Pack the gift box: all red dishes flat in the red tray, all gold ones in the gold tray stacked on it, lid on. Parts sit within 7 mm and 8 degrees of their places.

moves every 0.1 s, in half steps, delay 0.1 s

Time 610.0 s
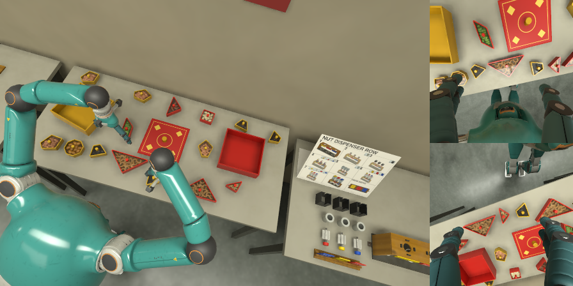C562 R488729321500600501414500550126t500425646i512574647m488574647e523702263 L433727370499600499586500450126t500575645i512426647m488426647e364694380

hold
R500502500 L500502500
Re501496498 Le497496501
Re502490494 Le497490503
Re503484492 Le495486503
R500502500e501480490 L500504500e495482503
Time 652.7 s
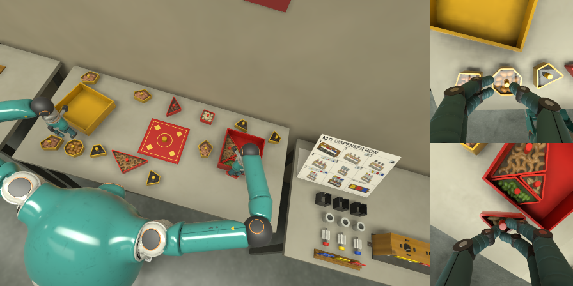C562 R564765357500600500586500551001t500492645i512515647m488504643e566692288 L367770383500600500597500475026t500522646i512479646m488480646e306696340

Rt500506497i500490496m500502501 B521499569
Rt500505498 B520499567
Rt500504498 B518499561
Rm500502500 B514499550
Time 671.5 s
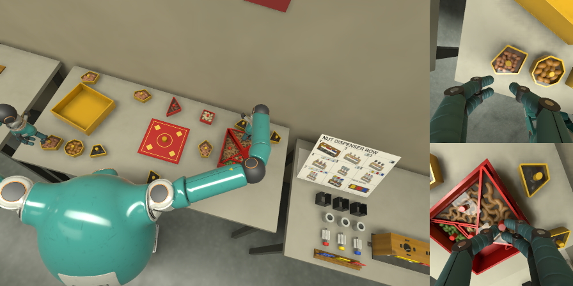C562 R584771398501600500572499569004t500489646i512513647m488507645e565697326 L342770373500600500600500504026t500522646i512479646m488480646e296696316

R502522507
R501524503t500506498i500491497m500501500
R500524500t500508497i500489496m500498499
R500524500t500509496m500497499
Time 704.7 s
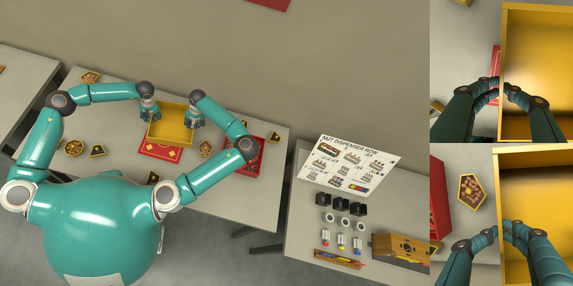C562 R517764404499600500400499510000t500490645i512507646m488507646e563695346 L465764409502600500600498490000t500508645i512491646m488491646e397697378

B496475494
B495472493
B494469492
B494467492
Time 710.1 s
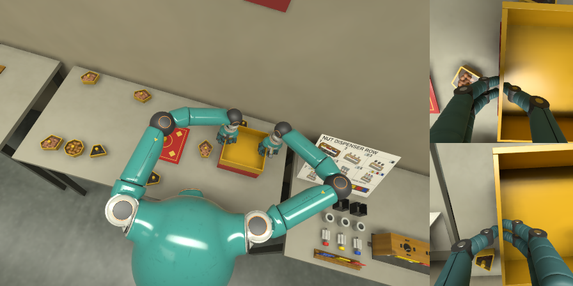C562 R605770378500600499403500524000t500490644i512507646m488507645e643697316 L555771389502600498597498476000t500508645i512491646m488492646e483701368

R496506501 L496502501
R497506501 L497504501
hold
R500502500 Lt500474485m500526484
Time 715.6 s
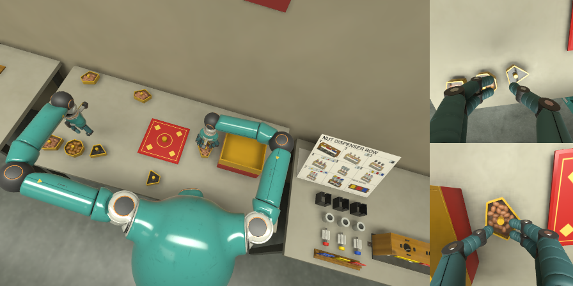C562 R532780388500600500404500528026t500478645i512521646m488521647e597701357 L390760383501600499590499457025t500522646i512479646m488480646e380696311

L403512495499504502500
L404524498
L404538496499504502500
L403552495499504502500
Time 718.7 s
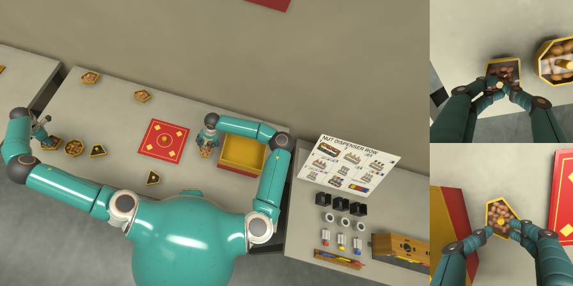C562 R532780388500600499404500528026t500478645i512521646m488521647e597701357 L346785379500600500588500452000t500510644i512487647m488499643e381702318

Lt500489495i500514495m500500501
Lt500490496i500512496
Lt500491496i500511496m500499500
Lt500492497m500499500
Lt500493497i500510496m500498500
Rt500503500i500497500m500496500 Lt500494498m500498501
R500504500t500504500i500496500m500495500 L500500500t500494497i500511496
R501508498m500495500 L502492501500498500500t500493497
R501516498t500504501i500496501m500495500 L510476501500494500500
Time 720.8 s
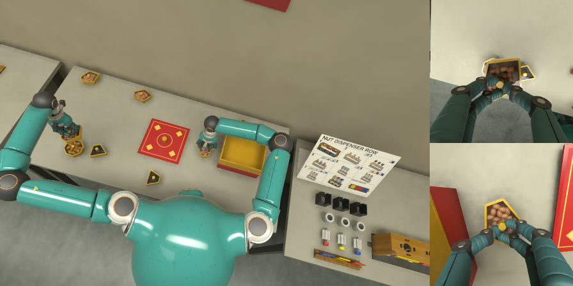C562 R532784387500600500404500528000t500490644i512513647m488500642e597703357 L385754378499600500600501508001t500510645i512487647m488496644e379696304

R500448500t500508496m500501500e501466492 L576500500501468498500
R502430501t500507497i500489496 L576500500501466498500
R507420504500496500500i500487495m500501501 L576500500501466498500
R522416511498490499500 L577502498501468498500
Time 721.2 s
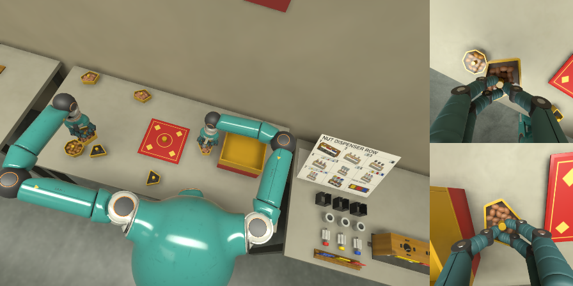C562 R532774387500600501404500528000t500490644i512513647m488502643e598698356 L399753378499600500596501528001t500510645i512487647m488496644e380695306

R539416517498482499500t500508497 L577500498501468498500
R556428523500474500500e535474478 L577500498501466498500
R568442529500468500500e540480475 L576500500501466498500
R573462533500466500500t500506497i500489496e539492479 L576500500499468497500
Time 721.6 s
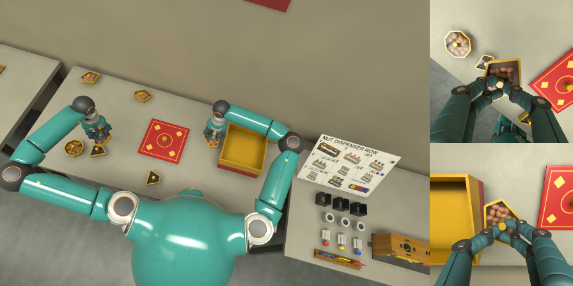C562 R540757391500600500401500515001t500490645i512513647m488502644e604691351 L415754378500600500586500551001t500510645i512487647m488496644e381695311

R576480532500466500500t500506498m500501500e535502484 L576498500499468497500
R578498532499464497500t500505498i500490496 L577500498500468500500e519490544
R574498531500464500500i500489496 L577498498500468500500
R565504526500470500500t500505498 L577500498501466498500
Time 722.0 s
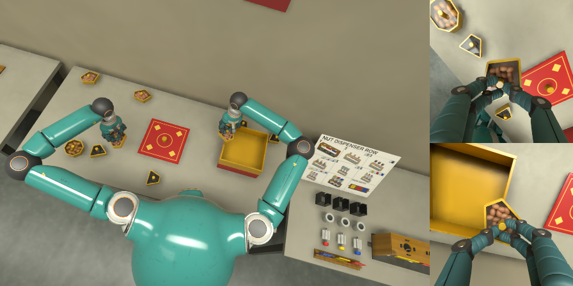C562 R556751397500600500401500489001t500490645i512513647m488503644e612691347 L432754377500600500572500570001t500510645i512487647m488496644e384694320

R552506521500476500500 L577502498499466497500
R531508515501484498500 L574500499499468497500
R516510508501492498500 L572500499501470498500
L561498499500474500500
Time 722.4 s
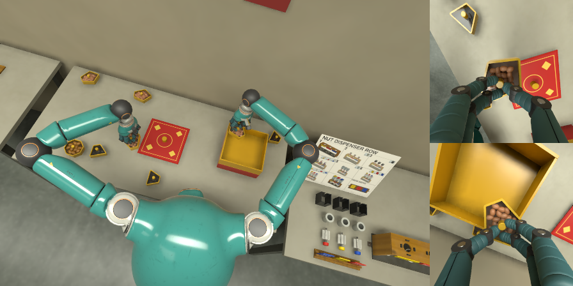C562 R568753402500600500404500472002t500489645i512513647m488503644e616694345 L448754377500600499553500585001t500510645i512487647m488496644e390692331

R502502501 L549498499500478500500
L530500499501486498500
L515500501501494498500
Le506492502
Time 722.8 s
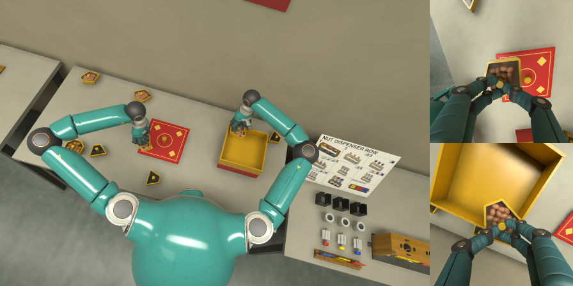C562 R569754402501600500404501470002t500489645i512513647m488503644e617695345 L459754377500600500539500592001t500510645i512487647m488496644e395691339

hold
hold
Lt500494498i500512496
R500500500
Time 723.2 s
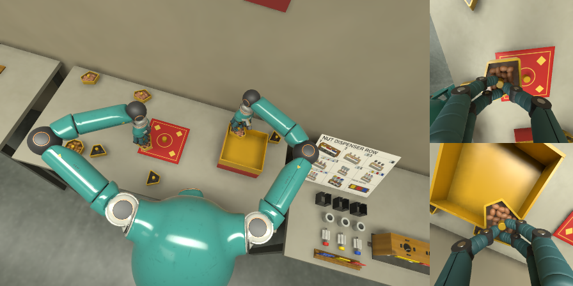C562 R569754402501600500404501471002t500489645i512513647m488503644e616694345 L459753377500600500538500592001t500510645i512487647m488496644e395690339

hold
Li500510496
Lt500494498m500499500
R500500500499500502500 Lt500496498i500509496
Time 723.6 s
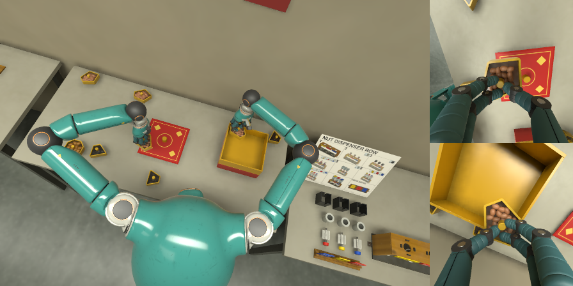C562 R569754402501600500404501471002t500489645i512513647m488503644e617694345 L459754377500600500538500592002t500511645i512487647m488496644e395690339

R502504501496504505500 Li500508497m500498501
R504510499493510508500
R504518499496508507500 Lt500495498i500509496
R502524501 Lt500494498i500510496m500501500
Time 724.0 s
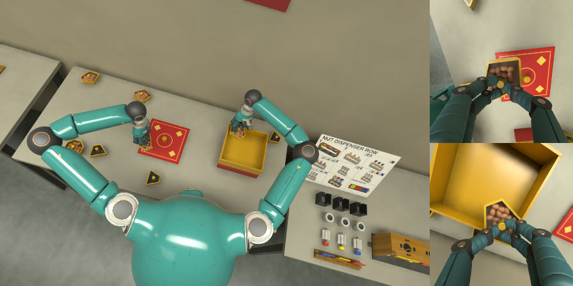C562 R569755402496600497403496475002t500489645i512513647m488503644e617696345 L459754377500600500538500592003t500511645i512488647m488495645e395690339

R497524503 Lt500493498
R494522506
R496522505
R499524502 Lt500495498i500508497m500499500
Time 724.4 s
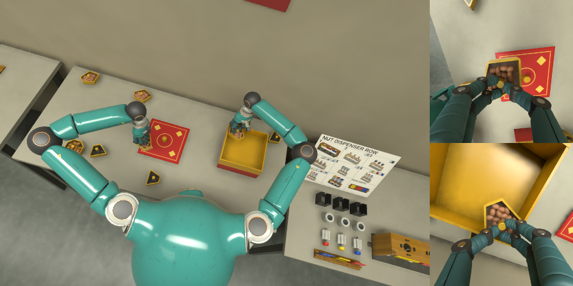C562 R568761403496600497403495475002t500489645i512513647m488503644e617699346 L459754377500600500538500592002t500511646i512488647m488496645e395690339

R498526499e499508504 Lt500496498m500498500
R497526501e496504505 Lt500497499i500507498m500497501
R497522503 Lt500497499i500506498
R496518505 Lt500496498i500508497m500499500
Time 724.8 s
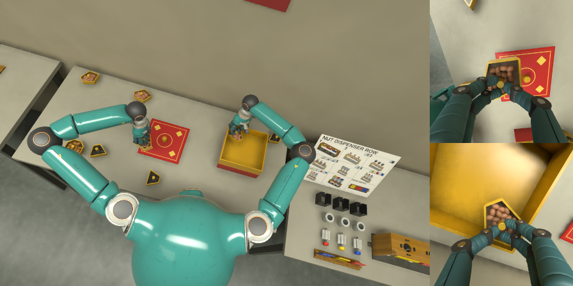C562 R568767404496600497403495475002t500489645i512513647m488503644e617701347 L459754377500600500538500592004t500512646i512487647m488493645e395691339

R499514504
R500512500 Li500507497
R500508500 Lt500495498i500508497m500501500
R500504500 Lt500493497i500510496m500502499
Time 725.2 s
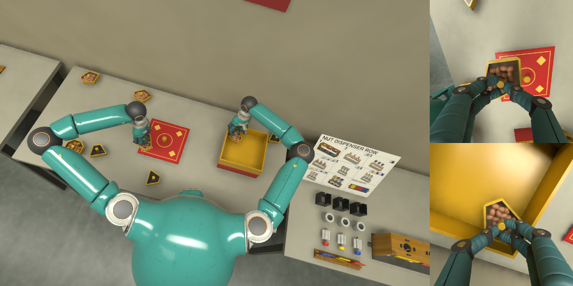C562 R568769404496600497403495475002t500489645i512513647m488503644e617702348 L459753377500600500538500592004t500512646i512488647m488493645e395691339

Lt500492497m500503499
hold
L500500500
Lt500494497
hold
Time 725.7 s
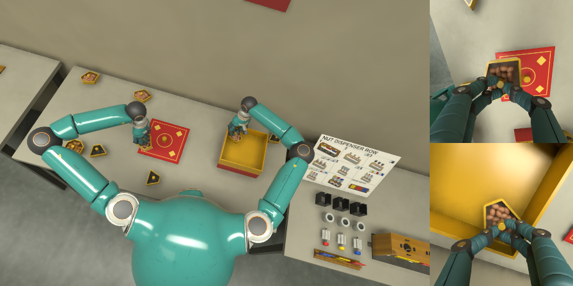C562 R568769404496600497403495475002t500489645i512513647m488503644e617702348 L459754377500600500538500592002t500511645i512488647m488496644e395691339

Lt500495498i500509496m500499500
Li500510496
Lt500494498
Rt500503499i500491497 Lt500493497m500501500
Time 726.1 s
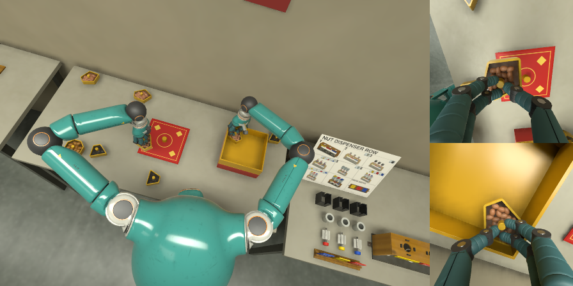C562 R568769404496600497403495475002t500489645i512513647m488503644e617702348 L459754377500600500538500592002t500511645i512488647m488495644e395691339

R500504500t500501500i500497499 L506498500500496500500m500501500
Rt500499500i500501500m500501500 L515498499500494500500
Rt500498500i500502500m500502500 L536498499500486500500
R500500500t500496500i500503500m500504500 L557500500500476500500
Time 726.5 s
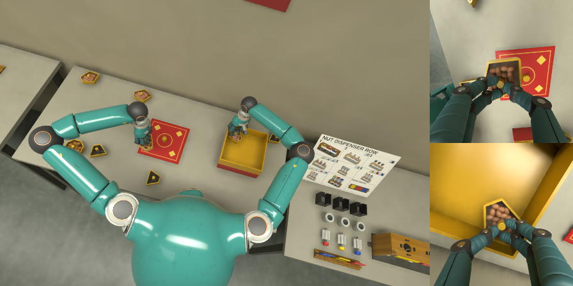C562 R568769404496600497403495475003t500488645i512514647m488504644e617702348 L462753376500600500535500594002t500511645i512488647m488496644e396690340

R500494500t500495500i500504499m500505500 L574500499500468500500e551484549
R502482501t500489501i500507500m500513502 L585500499498464499500e561480552
R509462503500496500500t500492500m500512502 L589498498498462499500
R522452503500490500500i500503500m500510502 L589500498498462499500
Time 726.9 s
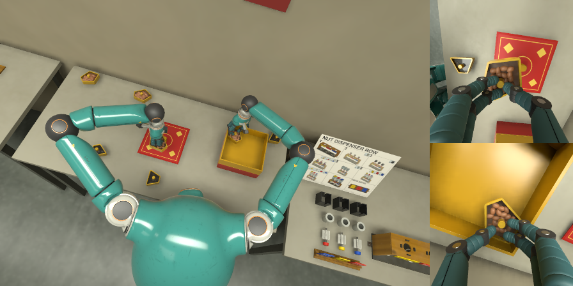C562 R568766404496600497403495475019t500480646i512519647m488513645e616701347 L478753376500600500511500599002t500511645i512488647m488496644e406687349

R542458506500482500500t500499500 L589500500501462498500
R563474506500472500500m500503501 L589500498501462498500
R578488507502464501500m500502501 L589500498500462500500
R583496509503462499500e532500475 L589500498500462500500t500494498m500499500e585484528
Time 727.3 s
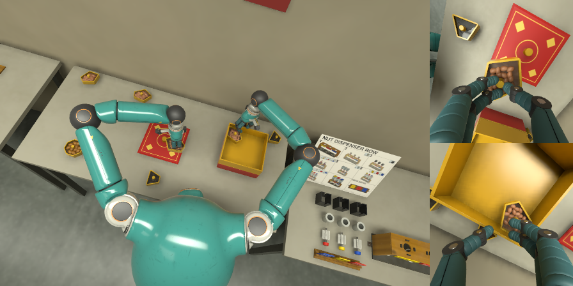C562 R581759405496600497411495456026t500478646i512521647m488520646e622699343 L500753376500600500479500598002t500511645i512488647m488496644e428685361

R585500509503462499500e527498477 L589500498500462500500e585484524
R585500509503460499500 L589500498501462498500e587488518
R585500509503460499500 L589500500501462498500
R585502509501460498500 L589502500500462500500
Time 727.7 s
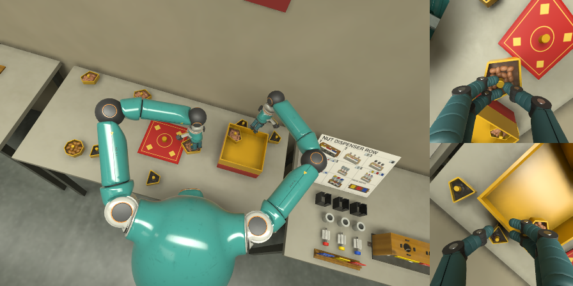C562 R597759407498600498425497434026t500478646i512521647m488521647e626699339 L517754376500600500456500590002t500511645i512488647m488495644e442682365

R585502509501460498500 L589500498498462499500
R584510507503460499500 L589500498500462500500
R582526508503462499500 L589500500501462498500t500495498m500500501
R578544507503464499500 L587500499501462498500
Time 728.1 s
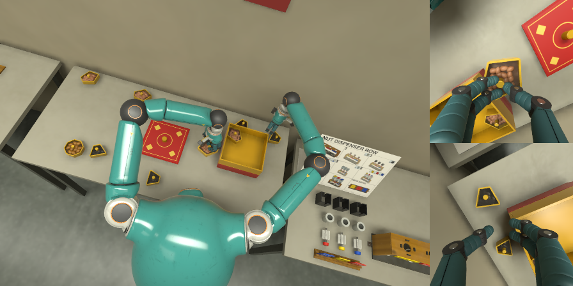C562 R616760409499600499447499415026t500478646i512521647m488521647e630702336 L536754375499600500432500574002t500511646i512488647m488495644e461682366

R563560506501470498500e507524498 L587500499500462500500
R547566505501478498500 L587500499500462500500
R524562504503488499500 L578500499501466498500t500496498i500508497m500499500
R508554501 L566502499501472498500
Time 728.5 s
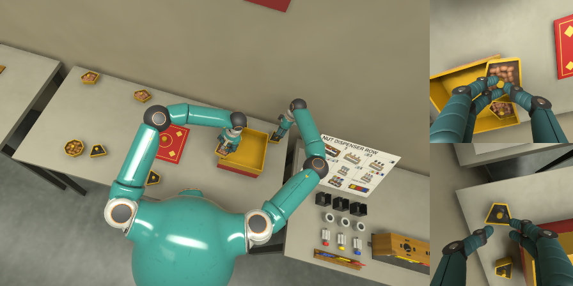C562 R628773410500600499464499407026t500478646i512521647m488521647e632708336 L555754375499600499414500552003t500511646i512488647m488495645e480684363

R500532500 L542502499500482500500t500496499
R498516499 L521506501500490500500
L506504500t500494498i500509496m500501500
R498502499
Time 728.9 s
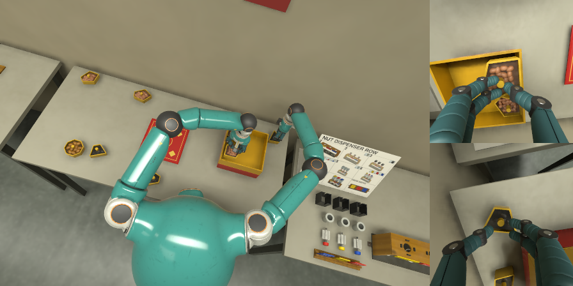C562 R628779410500600500465500406026t500478646i512521647m488521647e633711336 L563755375499600499409500541003t500512646i512488647m488494645e491686360

Li500509497
Lt500495498i500508497m500499500
Lt500496498i500507497
hold
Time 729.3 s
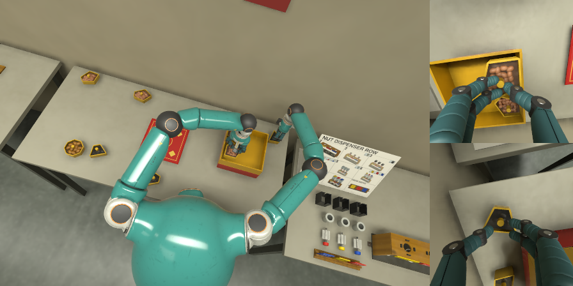C562 R628779410500600500465500406026t500478646i512521647m488521647e633712336 L563755375500600500409500541003t500512646i512488647m488494645e491686360

Lt500496499i500507498
Lt500495498i500508497
Rt500504500i500495500m500495500 Lt500493497i500509496m500502499
R499504502t500505500 L500500500502500501500i500509497m500501500
R499510504t500505500i500494500m500494500 L498502499t500494498i500508497
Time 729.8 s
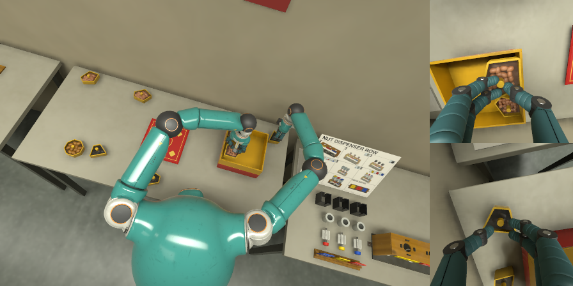C562 R628779410500600500465500407020t500481646i512518647m488517647e632712336 L563755375499600500409499541003t500511645i512488647m488495645e491686360

R499518504t500505500i500494500m500494500 L498510499501500503500i500509497
R499522502t500505500i500494500m500494500 L498520499
R499518502t500505500i500495500m500495500 L497524497t500495498i500508497
R500514500t500503499i500497499m500497499 L495522496t500496498m500499500
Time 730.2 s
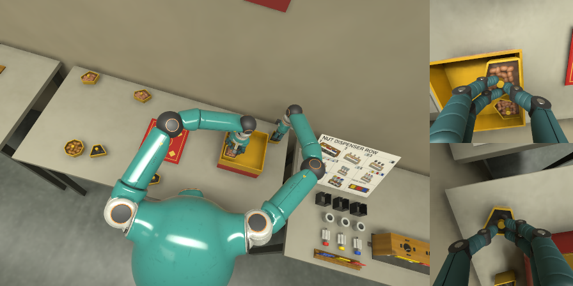C562 R628783411500600500465500406009t500486646i512512647m488512647e632713337 L562758374498600501409498541003t500511646i512488647m488495645e491687360

Rt500509496i500492497m500493497 L494522498t500497499i500507498
Rt500515493i500487494m500489495 L498526499m500498501
Rt500514493 L498526499
Rt500514494i500485494m500493497 L497524497
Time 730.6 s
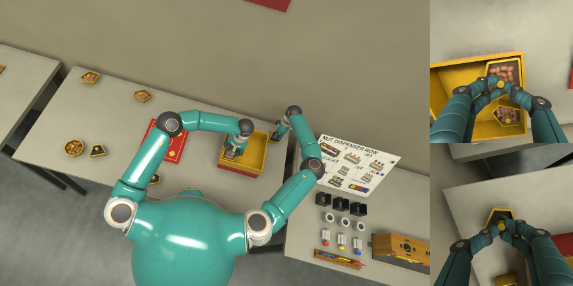C562 R628784411500600500464500407001t500489644i512512647m488503643e632714337 L561763374498600501409498541004t500512646i512488647m488494645e491689361

Rt500512495m500497499 L497522497i500506498
Rt500511495i500485494 L497520497t500497499i500505498m500499500
Rm500499500 L498516499i500504498
Rt500510496i500487495m500501500 L500512500t500498499m500498500
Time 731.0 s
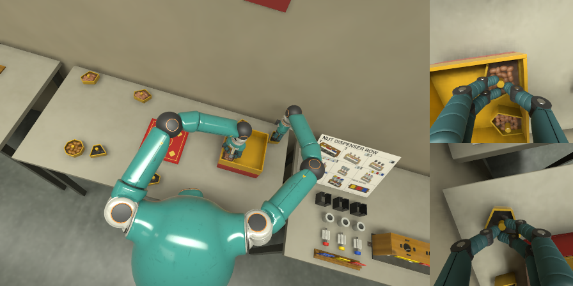C562 R628784411500600500464500407000t500490644i512512647m488500643e632714337 L561768373498600501409498541005t500512646i512487647m488493646e490691362

Rt500509496
Rm500501500 L500504500t500497499i500506498m500500501
Lt500494498i500507498m500502500
Lt500493497i500508497m500503499
Lt500494498i500507498
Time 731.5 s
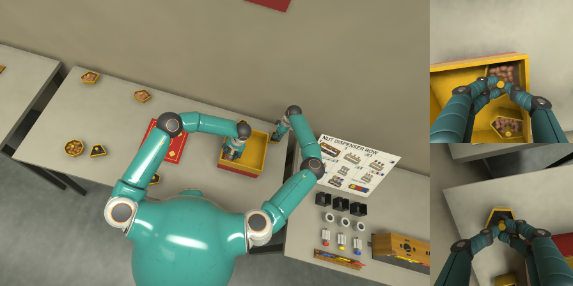C562 R628784411500600500464500407000t500490644i512513647m488501643e632714337 L561769373498600501409498541005t500512646i512488647m488492646e491692362

Lt500496498i500506498m500501499
Lm500499500
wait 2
R500496500 L500502500t500498499i500503499m500501500
R500488500 Lt500500501i500501500m500501500
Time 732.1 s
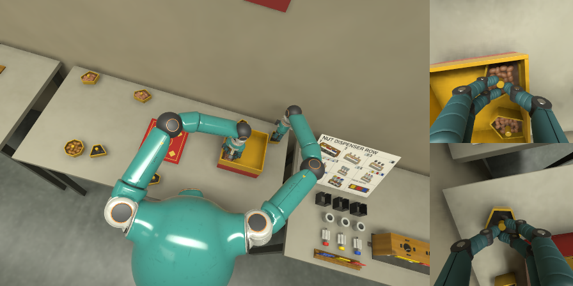C562 R628784411500600500465500407000t500490644i512513647m488501643e632714337 L561769373498600501409498541004t500512646i512488647m488493645e490692362

R501468503 Lt500501500i500498500m500499500
R501444503 L500498500t500503500i500497500m500497500
R499424502e496462499 L500492500t500504499i500496500m500495500
R498416499498502499500e494460500 L500482500t500508500i500492500m500490501
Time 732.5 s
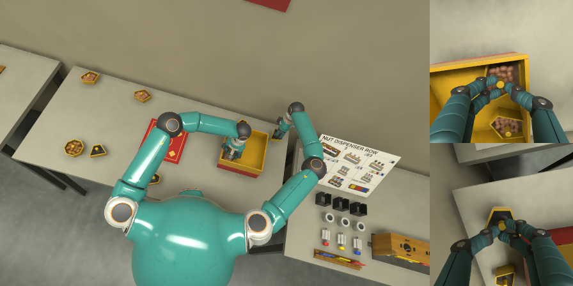C562 R628776411500600500465500407000t500490644i512513647m488501643e632712336 L561769373498600501409498541008t500514646i512485647m488492645e490692362

R492412499498506499500e491462501 L497464501t500508500m500489501
R482418496500514500500e493464502 L492452504t500505500i500496499m500491501
R466426495500528500500e493464496 L476452509
R451450490500542500500e494472498 L456468513
